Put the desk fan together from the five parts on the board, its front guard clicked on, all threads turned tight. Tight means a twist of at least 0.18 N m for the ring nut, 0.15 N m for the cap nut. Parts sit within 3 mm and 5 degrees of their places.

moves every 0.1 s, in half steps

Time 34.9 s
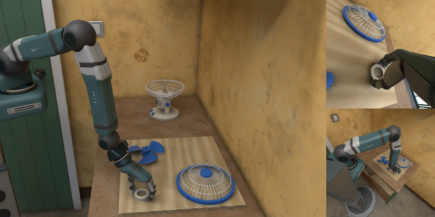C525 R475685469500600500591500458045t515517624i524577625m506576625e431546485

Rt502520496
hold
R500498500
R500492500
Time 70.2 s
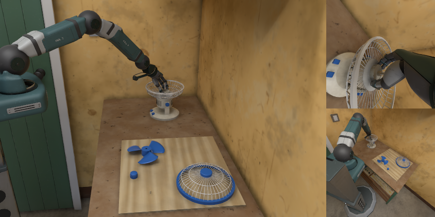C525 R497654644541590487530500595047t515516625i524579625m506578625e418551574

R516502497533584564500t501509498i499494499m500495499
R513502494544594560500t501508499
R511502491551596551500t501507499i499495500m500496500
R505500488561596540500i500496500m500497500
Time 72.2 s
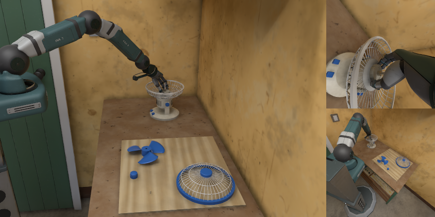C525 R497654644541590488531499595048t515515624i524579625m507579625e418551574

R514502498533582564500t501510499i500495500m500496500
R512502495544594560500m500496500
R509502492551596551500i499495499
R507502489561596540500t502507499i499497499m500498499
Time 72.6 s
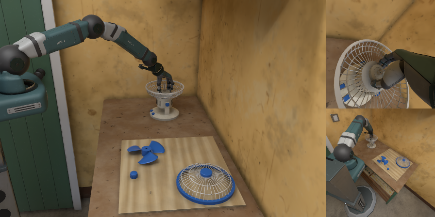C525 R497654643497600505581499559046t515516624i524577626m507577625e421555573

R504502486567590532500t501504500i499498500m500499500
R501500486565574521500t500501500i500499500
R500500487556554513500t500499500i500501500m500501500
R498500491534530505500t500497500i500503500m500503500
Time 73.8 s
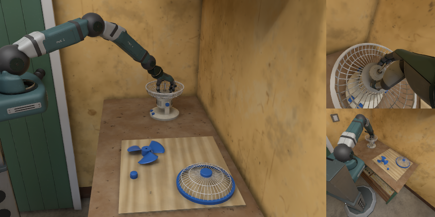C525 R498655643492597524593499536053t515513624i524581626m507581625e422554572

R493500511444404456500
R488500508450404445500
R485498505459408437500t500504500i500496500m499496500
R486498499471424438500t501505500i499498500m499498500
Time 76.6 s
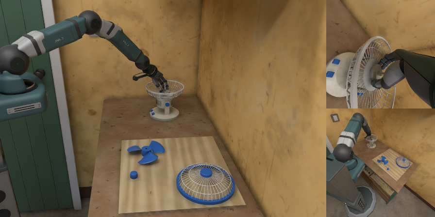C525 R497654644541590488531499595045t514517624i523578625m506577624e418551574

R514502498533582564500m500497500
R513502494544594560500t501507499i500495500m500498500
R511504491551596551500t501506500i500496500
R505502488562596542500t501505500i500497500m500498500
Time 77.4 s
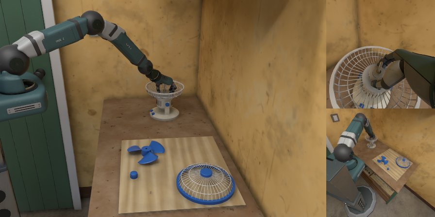C525 R498654643495587549600500510048t513516625i524578626m506579625e422550570

R501500504472474495500i500504500
R502500511443440486500
R499500514434418475500m499500500
R495500512435408464500t501499500m499500500
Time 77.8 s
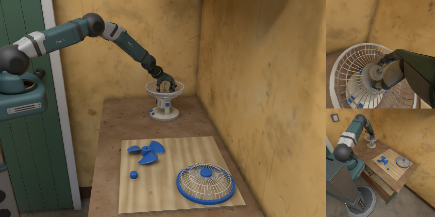C525 R498655643493598518590499543053t514513625i524582626m506581625e422554572

R492500509442404457500m500500501
R490498506452404447500m501500500
R485498505459408437500t501503500i500496499m501496500
R486500502471424438500t501504500i499498500m500498500
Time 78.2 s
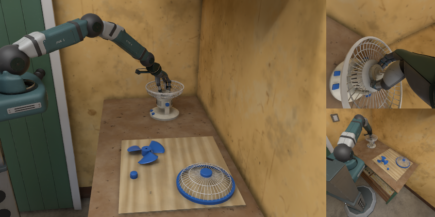C525 R497654644529595487543499590052t514513625i524581626m507580625e419553574

R489500499481446450500t501508499i499496499m500497499
R499500498495488488500t501510499i499496500m500496500
R508500501508528528500t500510499m500496500
R514500501523562554500i500496500m500496500
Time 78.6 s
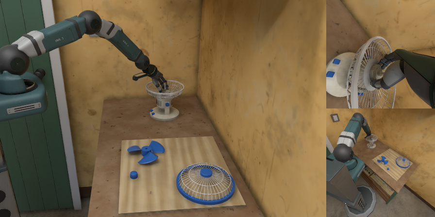C525 R497654644541590487530499595046t516516624i523578625m506577625e418551574

R516502497533584564500
R515502495544594560500t500507499i500498499m500498499
R511504491553598552500t500505500m500499500
R508502488562598542500t500504500i500499500
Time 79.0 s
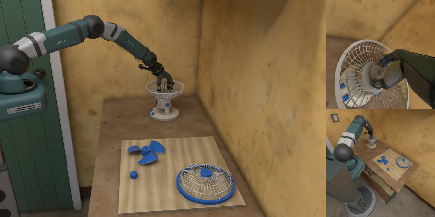C525 R497654644498600505580499560046t515516624i524577625m506577625e421555573

R504502486568592534500t500503500i500499500m500499500
R501500486565574523500t501501500i500499500m500499500
R498500486556554513500t501499500i499500500m500500499
R499500490534530505500t501496500i500503500m500502500
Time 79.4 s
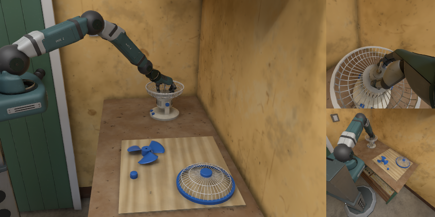C525 R497654643496586550600500509048t515516625i524578625m507580626e421550570

Ri500503500
hold
hold
R503500503482484497500
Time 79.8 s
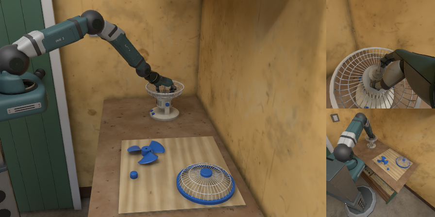C525 R498654643497583555600500504053t515513625i524580625m507581625e422550570

R502500506461466494500
R502500511446446489500
R500500513439430481500
R498500513443420473500
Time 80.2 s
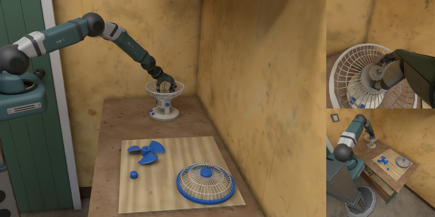C525 R498655643492597522592499538053t515512625i524580625m507580625e422553571

R495500510449420468500t500506500i500495500m500495500
R492500507460430469500
R494500505472446474500t500501500i500495500m500495500
R495500504486470483500t500501500i499500500m500499500
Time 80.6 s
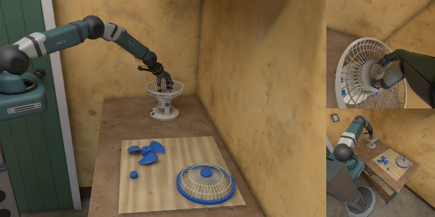C525 R498655643509599492563500577047t516515625i524577625m507577626e421556574

R496502501t500512498i499495499m500494498
R497506500500500500500t501525495i499490499m499490497
R500510500503506503500t502531492i499485497m499485495
R502512499509518511500
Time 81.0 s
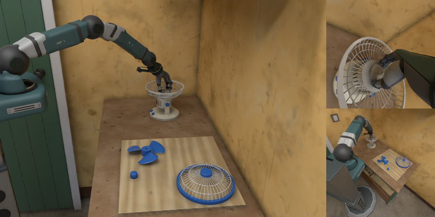C525 R497655644512599491561500579044t514517624i523576625m506576625e421556574

R503514497514532520500t504531492i499484497m500485496
R505512496521542524500
R505512493525548523500t507531492i498486498
R505512493524544519500
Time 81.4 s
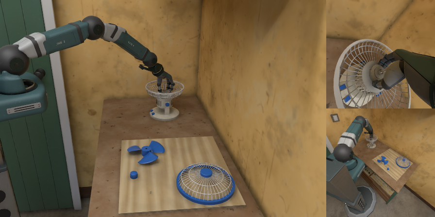C525 R497655644498600503579499561043t510518624i524575625m506576625e421556573

R503512495521536516500
R502512496513522510500t512530492i498485497
hold
Rt515530492m499484496
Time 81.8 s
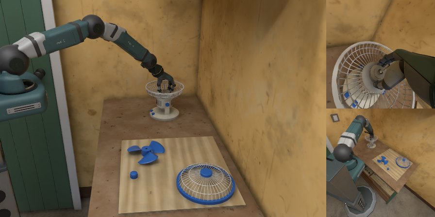C525 R497655644493599514588499548042t507518623i525574626m507576625e422555572

Rt516531492
hold
Rt517531492i497485496
R502512499500502503500t513523495i497489497m499488497
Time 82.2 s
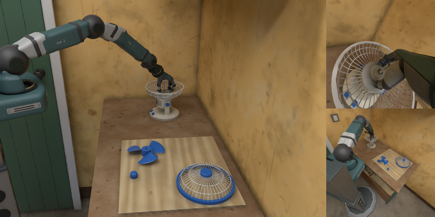C525 R497655643493599513587499549042t509518624i525575625m507576625e422555572

R500510500492490497500t504508499i499496499m500496499
R500508500485478492500t499499500i500501500m500501500
R500502500486480493500t499497500i500503500m500503500
R500496500493490498500t498496499i500505500m500505500
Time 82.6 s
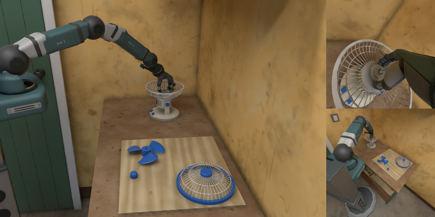C525 R498655643497600504581500559047t509515624i525577625m506578624e422556573

Rt502493500i499507500m500508501
R500496500500500500500t505496501m500508501
Rt505498501i499502500m500501501
R500496500t504501501m500498500
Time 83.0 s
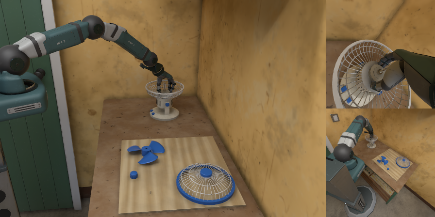C525 R498655643497600504580501559058t513510624i524583625m506584625e421555573

R500484500
R500468500
R500448500
R500432500t501500500
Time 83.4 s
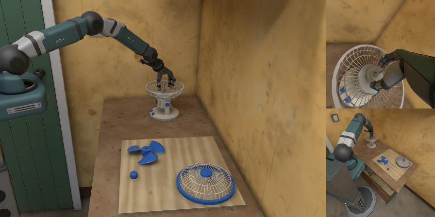C525 R498647643497600504581500559056t514511625i524583625m506583625e421551572

R500426500
R500426500
R500440500
R500456500
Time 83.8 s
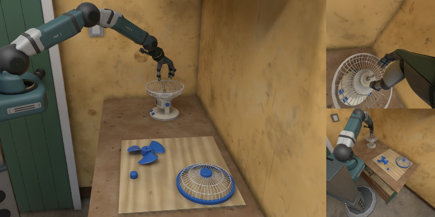C525 R498633643497600504581500559056t515511625i524583625m506583625e418542570

R500476500
hold
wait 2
Ri500501500m500499500
Rt500495500i498507501m499489497
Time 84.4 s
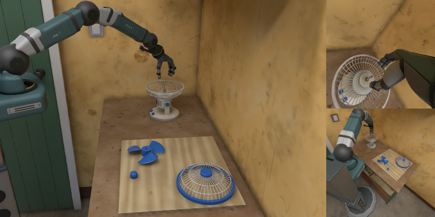C525 R498631643496600504581500559056t515511625i524583625m506583625e418541569

Rt500486501i495515501m498474482
Rt500480499i494519499m499466464
Rt500482497i493515497m501474460
Rt500490497m501487471
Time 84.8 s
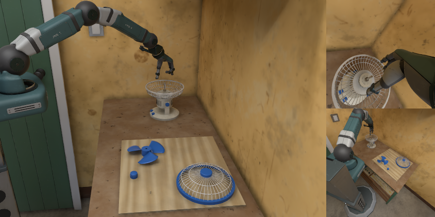C525 R498631643496600504581501559067t515493624i518602625m505547591e418541569

hold
Rm500498493
Rm500500495
hold
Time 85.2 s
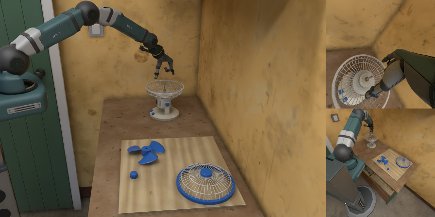C525 R498631643496600504581501559071t515488623i515605624m506543576e418541569

hold
hold
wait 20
R495502473499500498500t500518502i500482502
R489502441496498495500
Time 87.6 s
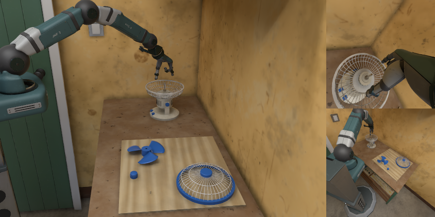C525 R497632640497600503580500559058t515497624i515596625m506544574e417540569

R481502403493498492500t500516501i500485501
R475504379492498491500t500512500i500489500
R472510366492498491500t500504500i500497500
R472514363489498491500t501513499i501487499m500500498
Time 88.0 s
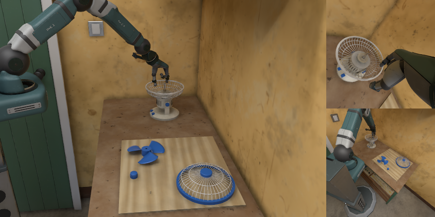C525 R493633619503600499580498561038t515510624i515583626m506544574e414526559

R474522365488500492500t500503500i500497500m501500500
R475530366489500493500t501514499i501486499m500500498
R476540368489502493500t500498500i500503500m500500501
R476546368488502492500
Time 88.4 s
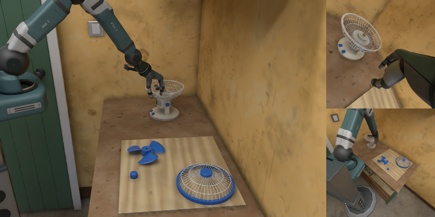C525 R486640589510599491580497560026t516518624i516575625m506544573e413518549

R478548369488502492500
R476550370488504492500
R476552370488506495500
R476554370488508495500
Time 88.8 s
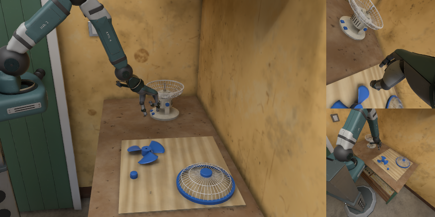C525 R481650563514597483581498558033t515514624i516580625m506544574e417518541

R479552371488508495500
R478554376488508495500
R484558401489508496500
R490558433493506498500
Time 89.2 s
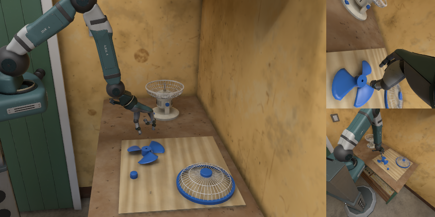C525 R477661541516595475584499554033t515514624i516580625m506544574e424523532

R496548464
R498534486
R499516496
hold
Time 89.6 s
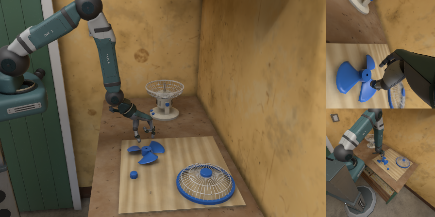C525 R477667538516595474585500553033t515514624i516580625m506544574e429529531

R502500499
hold
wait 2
R500520500500502500500
R500540497503504500500
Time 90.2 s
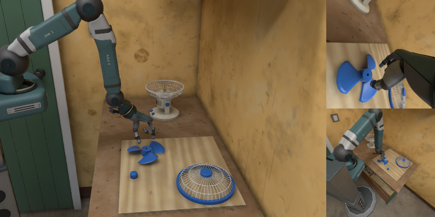C525 R477670538516595474585500552033t515514624i516580625m506544574e430531531

R500550497
R499544498501502502500
R500538500
R500534500
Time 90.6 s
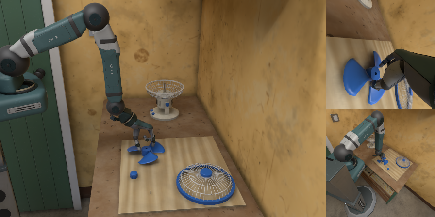C525 R477679538515596475586500551033t515514624i516580625m506544574e434539531

R500522500
R500508500
hold
Rt500505500i500495500
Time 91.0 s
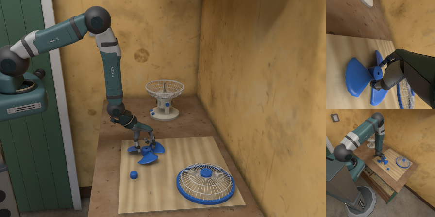C525 R477680538515596475586500551033t515514624i516580625m506544574e435542531

hold
Rt500505500
Rt500504500i500495500
Rt500504500
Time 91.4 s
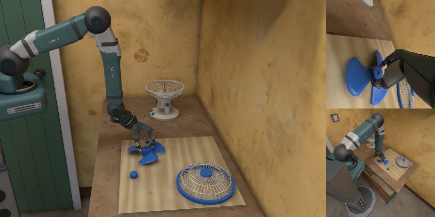C525 R477680538515596475586500551024t516519624i516574625m506544574e435541531

Ri500496500
Rt500502500
Rt500509498i501490498m500500498
Rt501516496i502483496m500500497
Rt501519495i502482495m500500497
Rt501519496i502481495m500500497
Rm500500497
